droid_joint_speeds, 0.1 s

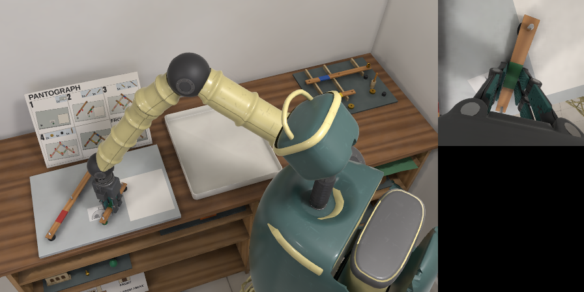R joints 127 -16 23 93 -16 -34 114, 725 114 41, 0 0 -100, -97 -26 0, 26. Torso joints 589. Base. Camera -85 663 1497, 34 -53 -78, -83 -56 1

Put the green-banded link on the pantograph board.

[0.01, 0.01, 0.00, 0.01, 0.00, 0.00, 0.00, 0.64, 0.000, 0.000, 0.000, 0.00]
